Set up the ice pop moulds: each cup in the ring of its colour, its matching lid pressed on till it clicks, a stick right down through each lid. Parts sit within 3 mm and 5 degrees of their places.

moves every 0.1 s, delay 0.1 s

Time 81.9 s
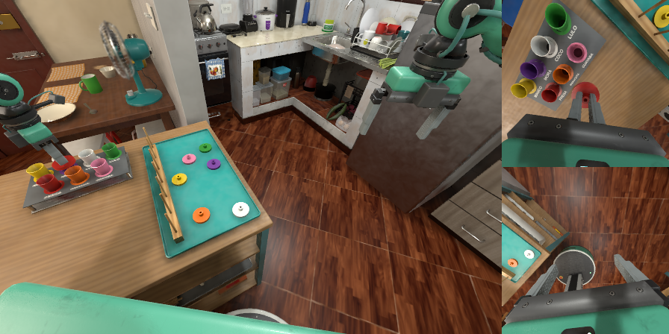C546 R578566337500600499599500486110e645530276 L358602354501600500581499442013e341556262

L448510501
L456523500
L466534500
L480536500
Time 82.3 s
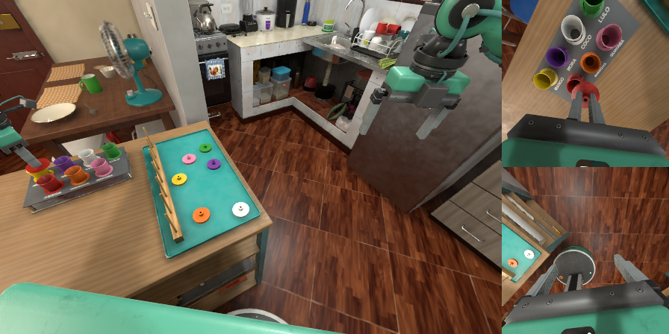C546 R578566337500600499599500486110e645530276 L339607355501600500581499442013e341557262

L493529500
L500516499501500500500
hold
hold
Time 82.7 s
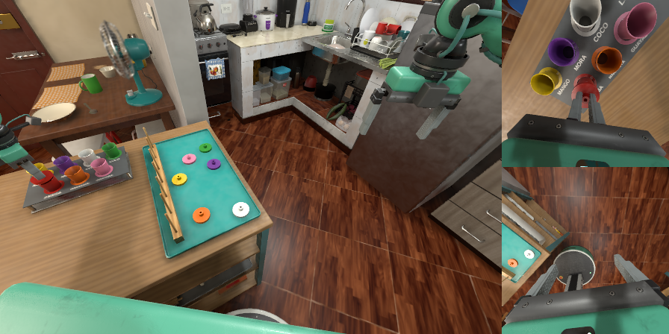C546 R578566337500600499599500486110e645530276 L334620355500600500581500442013e341558262

hold
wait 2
L502498500
hold
hold
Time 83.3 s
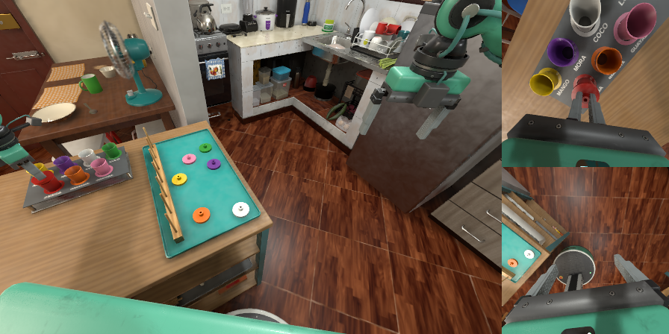C546 R578566337500600499599500486110e645530276 L334620355500600500581500442013e341558262

hold
L501500499
L501501499
L501502499
L500502499
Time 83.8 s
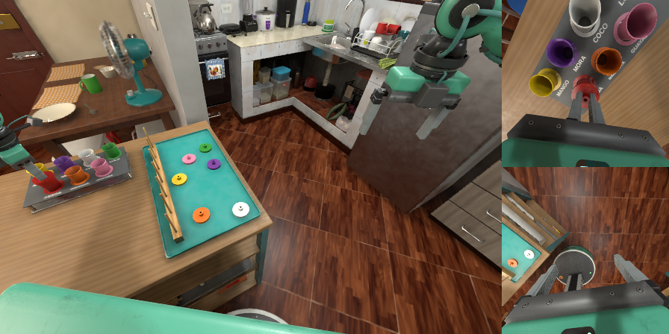C546 R578566337500600499599500486110e645530276 L334621356500600500581500442013e341558262

L500503499
L501503499
hold
hold
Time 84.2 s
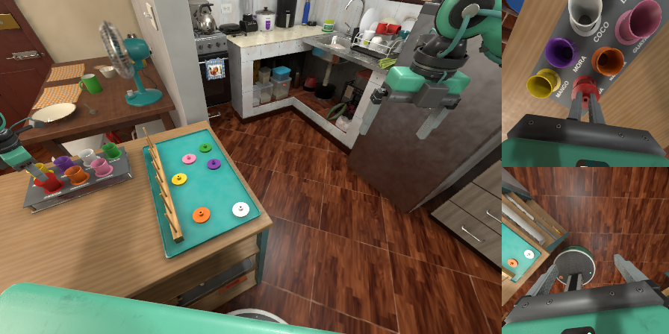C546 R578566337500600499599500486110e645530276 L334622356500600500581500442013e341558262

hold
L500503499
L500506499
L501509499
L501511499
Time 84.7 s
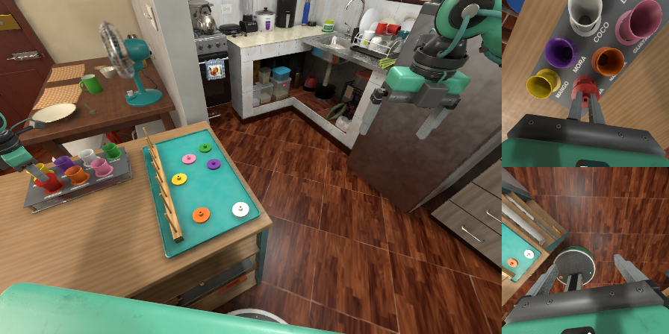C546 R578566337500600499599500486110e645530276 L333623356500600501581501442013e341558263

L501508499
L500504499
L500498499
L501491499
